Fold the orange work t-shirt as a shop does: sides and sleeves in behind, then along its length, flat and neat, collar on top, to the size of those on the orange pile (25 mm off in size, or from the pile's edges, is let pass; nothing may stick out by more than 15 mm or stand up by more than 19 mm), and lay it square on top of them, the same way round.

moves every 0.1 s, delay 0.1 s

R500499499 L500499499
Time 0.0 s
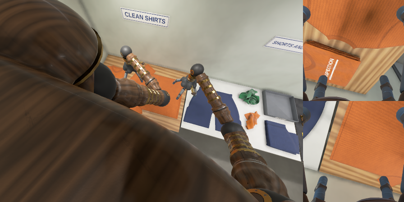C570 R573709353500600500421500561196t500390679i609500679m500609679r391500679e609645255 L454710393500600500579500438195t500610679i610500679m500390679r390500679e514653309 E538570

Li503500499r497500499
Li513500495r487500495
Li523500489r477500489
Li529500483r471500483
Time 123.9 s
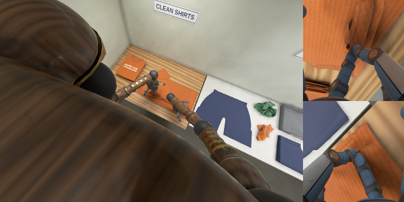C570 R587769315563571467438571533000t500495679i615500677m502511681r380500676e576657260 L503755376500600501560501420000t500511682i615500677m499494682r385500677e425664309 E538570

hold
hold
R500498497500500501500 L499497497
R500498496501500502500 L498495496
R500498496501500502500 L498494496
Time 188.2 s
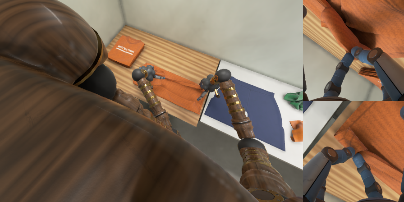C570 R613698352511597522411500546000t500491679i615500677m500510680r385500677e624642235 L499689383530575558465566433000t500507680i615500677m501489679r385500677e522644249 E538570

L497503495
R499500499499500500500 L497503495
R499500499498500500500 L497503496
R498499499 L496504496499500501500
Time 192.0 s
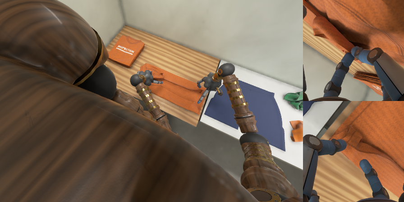C570 R612696349503600508411499546045t500467679i646500658m500532678r353500657e626638241 L495695377530577557465564432000t500507680i615500677m501489679r385500677e522642244 E538570

R498497500499500500500
R499498500
hold
hold
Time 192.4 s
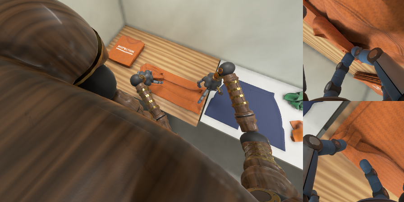C570 R611696349503600506411500546045t500467679i646500658m500532678r353500657e626637243 L495695377530577557465564432000t500507680i615500677m501489679r385500677e522642244 E538570

hold
L499499499499500500500t500480486i505500498m499530479r495500498
L498499498t500497494i517500491m499511491r484500491
L498499498t500513498i521500488m499492498r476500485
L498498498499500501500t500515500i519500488m499485501r479500486
Lt500517502i514500490m499483503r486500490
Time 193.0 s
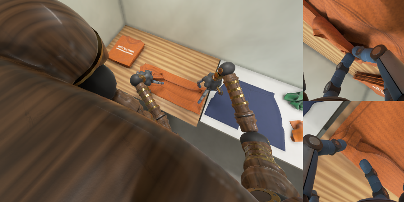C570 R611696349503600506411500546045t500467679i646500658m500532678r353500657e626637243 L495695376530577556465564431001t500511677i630500670m500490676r370500669e522642244 E538570

L498498499t500508501i509500492m500491502r492500493
L498499498499500500500t500502500i506500495r495500496
L498499498i505500496
L498499498499500500500
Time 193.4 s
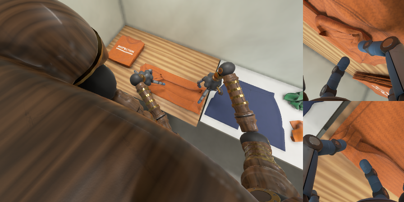C570 R611696349503600506411500546045t500467679i646500658m500532678r353500657e626637243 L495694375529578555464562431031t500526679i642500661m500475679r355500658e523642245 E538570

L498499498i502500498
L498499499
L498498499499500501500
L499496499497500502500
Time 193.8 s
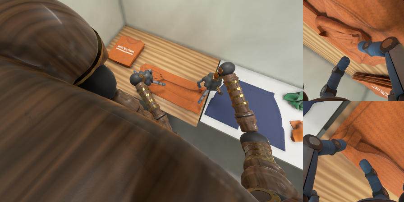C570 R611696349503600506411500546045t500467679i646500658m500532678r353500657e626637243 L494694375529579555464562430031t500525679i646500658m500475679r354500657e523642245 E538570

L500495500496500502500
L500494500496500502500
L500494500496500502500
L500493500495500502500
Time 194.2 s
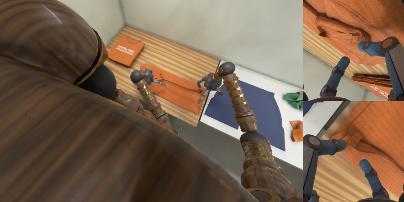C570 R611696349503600506411500546045t500467679i646500658m500532678r353500657e626637243 L494692375526582551462557427031t500525679i646500658m500475679r354500657e523642247 E538570

L501493500494500502500
L501493500494500503500
L501493501493500503500
L502492502493500503500
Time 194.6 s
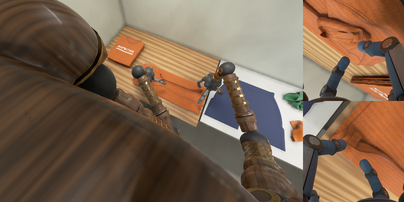C570 R611696349503600506411500546045t500467679i646500658m500532678r353500657e626637243 L495690374522587543460549423031t500525679i646500658m500475679r354500657e524644251 E538570

L502493502493501504500e495510518
Re503497502 L503493502492500504500e494510518
L503494502492500503500
L503494503493500503500
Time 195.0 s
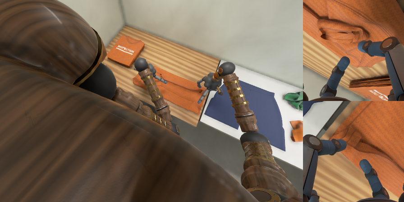C570 R611696349503600506411500546045t500467679i646500658m500532678r353500657e627637243 L496687375517593533457537418031t500525679i646500658m500475679r354500657e523647258 E538570

L503495503493500503500
L504495503493500504500
L504496503493500503500e504501521
L504497503493501503500e509497521
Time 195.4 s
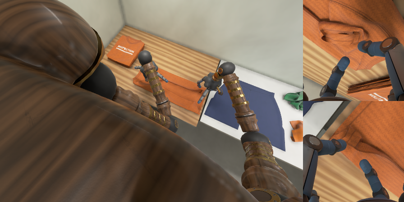C570 R611696349503600506411500546045t500467679i646500658m500532678r353500657e627637242 L498684376511597523456525414031t500525679i646500658m500475679r354500657e522650266 E538570

L504497503494501503500e512494519
L504498503495500502500e513492517
L503498503495500502500e513491515
L502498503496500502500e512490513
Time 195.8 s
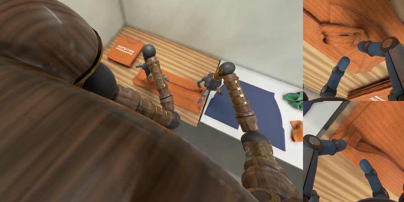C570 R611696349503600506411500546045t500467679i646500658m500532678r353500657e627636242 L500683377507599513454515412031t500525679i646500658m500475679r354500657e526647274 E538570

L502498502497500502500e513490510
L502499501498500501500e512491508
L501499501499500501500e507494505
hold
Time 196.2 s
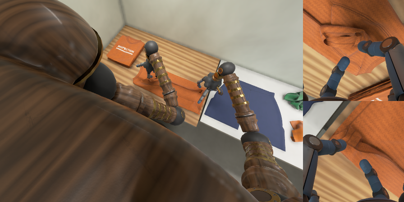C570 R611696349503600506411500546045t500467679i646500658m500532678r353500657e627637242 L501683378504600508454509412031t500525679i646500658m500475679r354500657e532643278 E538570

hold
hold
hold
R499499500499502500500t500502500m500498500 L499500501499499500500t500497500m500502500e506495505
R499499501499504500500t500508500m500493500 L500500504499498500500t500497499i499500501m500504498r501500501e511490509
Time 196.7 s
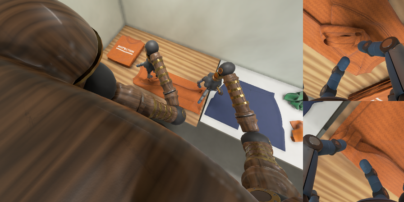C570 R611696349503600506411500546045t500467679i646500658m500532678r353500657e627637242 L501683378504600508454508412031t500525679i646500658m500475679r354500657e532643279 E538570

R499499502499505500500t500511500m500489500 L501501506499498500500t500490495i495500504m500515493r504500503e513488510
R499499502499506500500t500512500m500489500 L501500506499498500500t500498499i500500499m500502499r501500500e513488511
R499499502499508500500t500502499m500497499r501500501 L501500507498497500500t500494497i497500503m500508496r502500502e512487513
R498499502499509499500t500509495i497500502m500486493r503500503 L502500508498497501500t500504503i503500497m500494504r497500498e512486514
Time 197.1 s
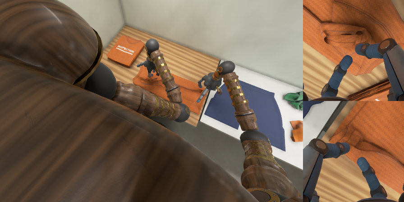C570 R611695350503600504415500553025t500479679i646500658m500523679r353500657e626636244 L502683380503600506457507410014t500518676i643500660m500484675r357500660e537638282 E538570

R498499503499509499500t500503500i500500499m500496500r501500500 L502500509498497501500t500499500i500500501m500502500r501500501e513485515
R499499503499510500500t500506498i498500501m500492497r501500501 L502500510498497500500t500495497i496500503m500509495r504500504e513485516
R500499503498511500500t500511494i495500504m500484490r504500504 L502501511498496501500t500503501i503500497m500496502r498500498e511485517
R499499503498511500500t500498502i502500499m500503502r499500499 L503502511498496501500t500506503r496500496e511485517
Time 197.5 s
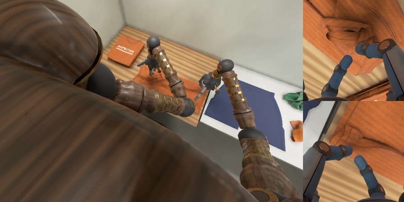C570 R611695351504600502424502565011t500484677i644500659m500515676r356500659e624637247 L503683384502600502461503408011t500517676i642500661m500486675r358500661e543632289 E538570

R498499504498512499500t500501500i499500501m500497499r501500500 L503502511498496501500e510484518
R499500504498513499500t500494505i504500497m500510507r496500497 L503501511497495501500e509484519
R499499504498513500500t500499500i501500499m500502501r498500498 L503502511497495500500e506488519
R499500503498513500500t500507496i496500504m500491495r504500504 L502503512498495500500e502493518
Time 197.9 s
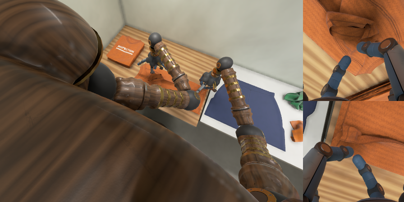C570 R611695353504600498437504578005t500487677i644500659m500511675r356500659e622637251 L505684389501600498467498406024t500522679i646500658m500479678r354500658e547625296 E538570

R499500503499514500500t500498501i501500499m500503502r499500499 L502503511498495501500e500495516
R499501502498514499500i502500498 L503504510497495501500e500495516
R499501502498514499500r498500498 L503505510497495501500e499495517
R499502503498514500500r495500496 L502506510497496501500
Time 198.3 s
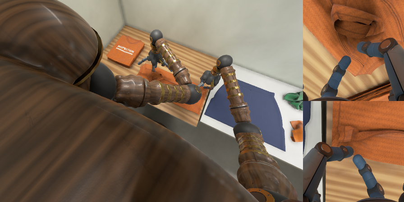C570 R611696354503600494455507589009t500485678i645500659m500513677r357500660e620637255 L506686394500600493475494403025t500523679i646500658m500478678r354500657e548622303 E538570

R500502502498514500500 L502507509497496500500
R500502501498513499500r498500498 L502508507497495500500
R501502501498513499500 L501508506498495501500
R500503501498513500500 L501509505498495501500
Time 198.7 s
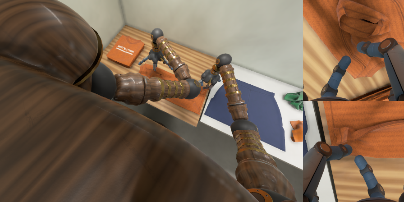C570 R611697355502599490476510596014t500483679i646500657m500516679r354500657e617637258 L508690398500599488482488402025t500523679i646500658m500478678r354500657e547620310 E538570

R500503501499512500500 L501509504497496500500
R500502500499511500500 L501509504497496500500
R500502500499511500500 L500509504498496501500
R500502500498510500500 L500509503498497501500
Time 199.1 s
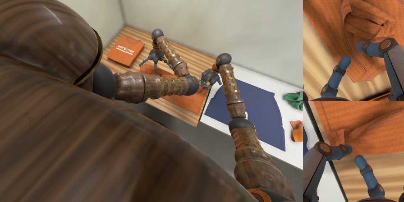C570 R612699355500599487494513599014t500483679i646500657m500516679r354500657e615637260 L508694400499599484489484402025t500523679i646500658m500478678r354500657e546620314 E538570

R500503500498509499500 L500508502498497500500
R500502500499509499500 L500507502499497500500
R499502499499508500500 L500506502499497500500
R500501499499507500500 L500506501499497500500
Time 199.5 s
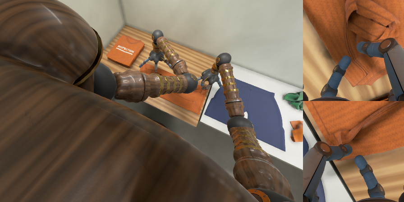C570 R612700356498599485509515598014t500483679i646500657m500516679r354500657e613637262 L509698402499598481494481402025t500523679i646500658m500478678r354500657e545620317 E538570

R500501500500506500500 L500505501499498500500
R500501500500504500500 L500504500499499500500
R499503499 L500504500
R499505499500501500500 L500505499
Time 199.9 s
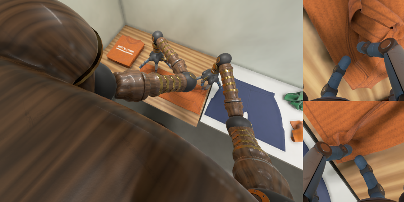C570 R612701356496599484518516597014t500483679i646500657m500516679r354500657e612638262 L509700402499598479497479402025t500523679i646500658m500478678r354500657e544620319 E538570

R499506499 L499506499e499499503
R500506499 L499506499
R500506499 L500506500
R499506499 L500507499
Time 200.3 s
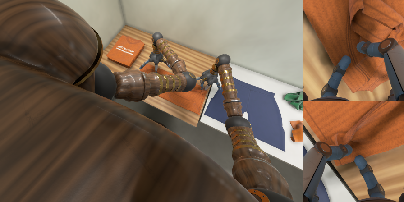C570 R612704356496599484519516597014t500483679i646500657m500516679r354500657e611638262 L509703402500598479497479402025t500523679i646500658m500478678r354500657e544621320 E538570

R499505499 L499506499
R499505499 L499506499
R500506499 L499506499
R500506499 L500505499
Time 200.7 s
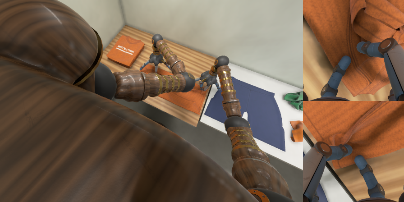C570 R612707356496599484519516597014t500483679i646500657m500516679r354500657e611639262 L509707402499598478497478402025t500523679i646500658m500478678r354500657e543622320 E538570

hold
R499500499m499501501 L500501499m500499501
Rm499502501
Lm501498501
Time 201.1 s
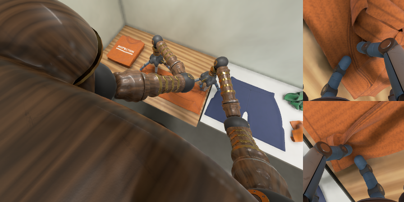C570 R612709356496599484519516597013t500483679i646500657m500515678r354500657e610639262 L509708402500598479497479402023t500523679i646500658m500480678r354500657e542623320 E538570

hold
L499500499m501497502
Rm500503502 Lm501496502
R499500499498500500500 L500500499499500500500
R500501500496500500500 L500501500497500500500
R500501500496500500500m500503502 L499501501497500500500m501496502
L499501500498500500500
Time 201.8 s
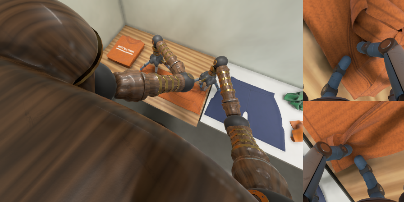C570 R612708356496598482519519596013t500483679i646500657m500516678r354500657e610638265 L509708403499597477497477403024t500523679i646500658m500479678r354500657e542622321 E538570

Rm499504502 Lm500494503
Rm500505502
Lm500493503
Rt500496500m500510502 Lt500504500m500488503
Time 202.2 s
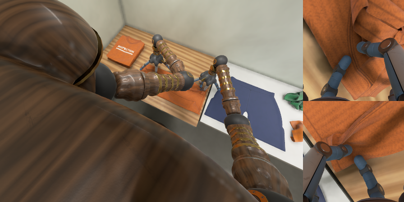C570 R612708356496598480519520596013t500483679i646500657m500515678r354500657e610637266 L509708403499597476497476403023t500523679i646500658m500480678r354500657e542622322 E538570

R499501497501500500500t500491500m500517502 L499501497501500500500t500509500m500481503
R499501495503500500500t500486500m499524502e504503492 L499501495502500500500t500514500m500473502
R499500495503500500500t500484500m499531502e504504491 L500500495503500500500t500516500m500467502
R499500495503500500500t500483500m500535501 L500500496503500500500t500517500m500462501
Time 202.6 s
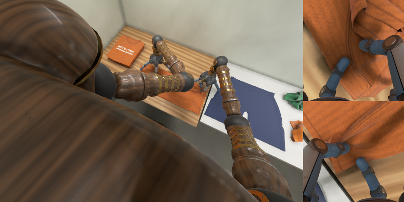C570 R612709355496598482519518596031t500474679i646500657m500524677r354500657e611638263 L509708402499597477497477403040t500532679i646500658m500472677r354500657e542623320 E538570

R499501496502500499500t500483500m500537500 L500502496502500500500t500517500m500460500
R499502497502500499500t500483500m500537499 L499502497501500500500t500518500m500459499
R498502497t500483500m500537498 L498503497501500500500t500518500m500458498
R498503496501500500500t500483500m500535498 L499504496501500500500t500513500m500463498
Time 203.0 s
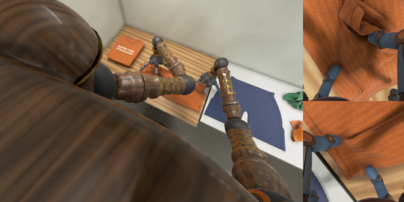C570 R612708355497599487519514597086t500452679i646500657m500557675r354500657e611641260 L509707401500598482497482402095t500554679i646500658m500440675r354500657e544623317 E538570

R499503496t500487500m500529499 L499504496m500471499
R499502496500500500500m500519500 L499504496499500500500m500478501
R498503496m500510502 L498504496499500500500t500491499i498500502m500513505r502500502
R498503496499500500500m500501503 L498504496499500500500t500481497i493500506m500536502r506500505
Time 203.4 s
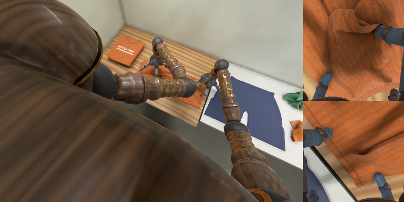C570 R612708353498599490519510598134t500434679i646500657m500588673r354500657e611643257 L510707400500599485497485401134t500567679i646500658m500413674r354500657e544624313 E538570

R499502496499501500500m500495505 L499505496t500474494m500551496r508500506
R499503495m501490505 L499504495497500500500t500479494i492500506m500543493r508500506
R498503495498500500500m500486504 L499501495498500500500t500487498i492500506m500522497r508500506
R498503494m500481504 L499499495t500495502i492500506m500504502r508500505
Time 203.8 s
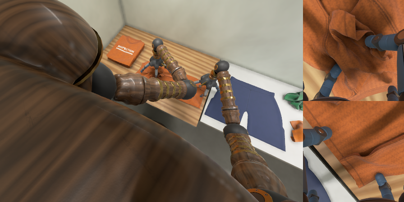C570 R612707352498600492519508598137t500433679i646500657m500589677r354500657e611645253 L509708398500599486498486401063t500540673i639500664m500457673r362500663e545625310 E538570

R498504493498500501500m500479503 L499499495500500500500t500500503i492500505m500496504r508500505
R498504493m500479501 L499499496501500500500t500501503i492500505m500495504r508500505
R498504493m500481500 L500499496i492500505m500495503r507500504
R499504494497500500500m500485500 L500500496t500501502i493500504m500496502r505500503
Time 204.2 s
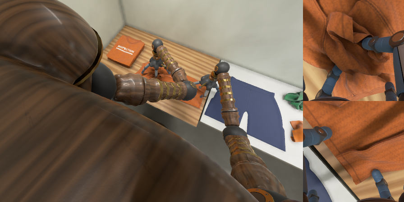C570 R611707351498600494519506598121t500433679i646500657m500574680r354500657e610646250 L509708396500599487498487401057t500536676i628500671m500460675r371500670e545625308 E538570

R499503494m500489500 L499500496501500500500i499500500r501500501
R498503494m500493500 L499500496i505500496m500497501r495500498e502498498
R498503494m500496500 L499500496i510500494r492500495
R499503495498500500500m500499500 L500500496t500501501i511500494m500498502r491500494
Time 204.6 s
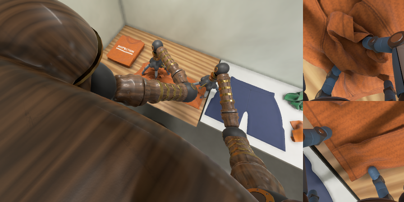C570 R611708349499600494519506598109t500433679i646500657m500561679r354500657e610647249 L509708395500599488497488401062t500537678i625500672m500456677r374500672e545625306 E538570

R499503495m499500500 L499501496500500500500i509500494m500498501r492500494
R498503494m499501500 L499501496i506500495r493500495
R498502494499500501500m499502500 L499501495500500500500i506500495r494500496
R499502495 L499501495r495500497
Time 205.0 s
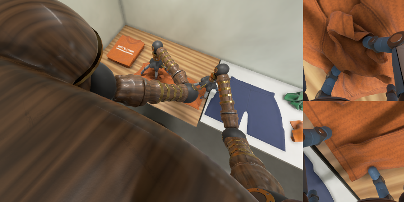C570 R611708348499600494519506598110t500433679i646500657m500563679r354500657e610648248 L509707394500599489497489401065t500538679i635500667m500454678r364500665e546625305 E538570

R499502495m500501501 L499501496500500500500i508500493r497500498
R499502495m500501501 L499501496i505500495r498500499
R499502495 L499500496
R498502495 L499500496r498500498
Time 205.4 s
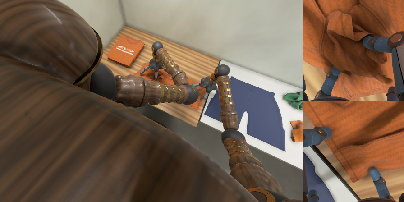C570 R610708346498600495519505598115t500433679i646500657m500567679r354500657e609649246 L509707392500599490497489401065t500538679i639500663m500453678r358500661e546625303 E538570

R498503495499500500500 Li506500495
R498503495m499498500 L500500498500500500500
R498502495
R499502495m499497500
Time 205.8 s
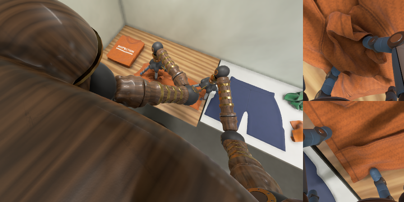C570 R610708345499600496519504598116t500433679i646500657m500569679r354500657e608650244 L509707391500599490497490401065t500538679i642500661m500453678r359500662e546625302 E538570

R499502496 L499501500r496500496
Rm500496500
hold
hold
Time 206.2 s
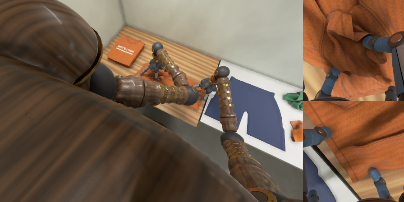C570 R610708344499600496519505598115t500433679i646500657m500568678r354500657e608651243 L509708391500599490497490401065t500538679i644500659m500453678r361500663e546625302 E538570

hold
hold
Rm500496501
hold
hold
hold
Rm501497500
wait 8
Rm500498501
hold
hold
hold
Rm500499500
hold
hold
hold
hold
R499497498 L499496499
R499493498 L499491499
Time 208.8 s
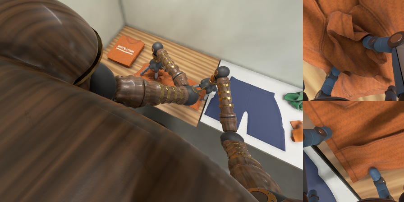C570 R610708344499600495519505598115t500433679i646500657m500567679r354500657e608651243 L509707391500599490497490401065t500538679i644500659m500453678r361500663e546625302 E538570

R500487499 L500486500
R500482500m500501500 L500483500
R499479500 L499480499t500511500i502500498m500498500r495500496
R499478499e508492506 L498478499t500516500m500493500
